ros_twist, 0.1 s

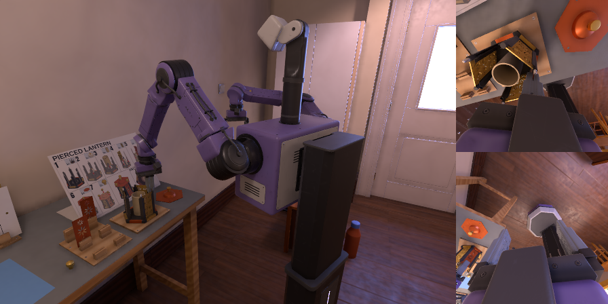R 488 -159 267, 0 0 -100, -48 -88 0, 94. L 481 316 113, 0 0 -100, -17 -99 0, 1. Base. Camera -436 672 607, 72 -61 -33, -64 -77 1

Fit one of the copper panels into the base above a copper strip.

right_twist: {linear: {x: 0.000, y: 0.000, z: 0.000}, angular: {x: 0.00, y: 0.00, z: 0.00}}
right_gripper: {position: 0.094}
left_twist: {linear: {x: -0.001, y: -0.001, z: -0.006}, angular: {x: 0.00, y: 0.00, z: 0.00}}
left_gripper: {position: 0.000}
cmd_vel: {linear: {x: 0.000, y: 0.000}, angular: {z: 0.00}}
